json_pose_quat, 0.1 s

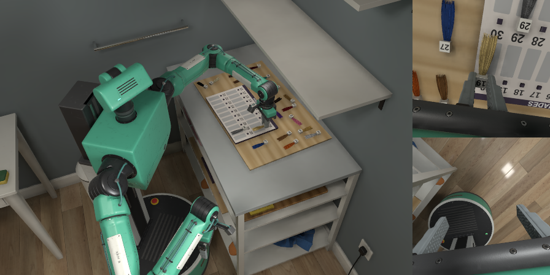R 424 -254 104, 1 -1 -100, -1 -100 1, 110. L 511 422 64, 0 -1 -100, -62 79 0, 17. Base. Camera 689 -875 1389, -24 64 -73, 96 28 -7
{"right": {"position": [0.424, -0.254, 0.104], "rotation": [0.005, 1.000, -0.005, 0.004], "gripper": 0.110}, "left": {"position": [0.511, 0.422, 0.064], "rotation": [0.003, 0.327, -0.945, 0.004], "gripper": 0.017}, "base": [0.000, 0.000, 0.000]}

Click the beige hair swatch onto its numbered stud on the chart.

{"right": {"position": [0.425, -0.254, 0.104]}, "left": {"position": [0.496, 0.461, 0.057], "rotation": [0.006, 0.331, -0.944, 0.003], "gripper": 0.000}}
